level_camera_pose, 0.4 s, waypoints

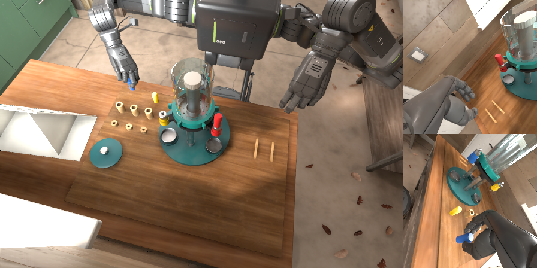R -265 655 557, -16 98 -13, 65 0 -76, 16, tips 15 30 124, 24 61 126, 6 62 125, -10 40 61, -21 39 56. L 239 474 339, 0 100 0, 49 0 87, 20, tips 15 -29 124, 24 -64 125, 6 -64 126, -10 -41 66, -21 -39 60. Base. Camera 755, 1 89 45, 100 -1 0
R434664389484598487565500424016t500500500i500500500m500500500r500500500l500500500 L560619335500600500549500587020t500500500i500500500m500500500r500500500l500500500 B500500500

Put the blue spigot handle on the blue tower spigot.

R456647390488598484584501446001t501513496i499494497m500495498r500501495l500501497 Lt500500501i500499500m500499500r500500499
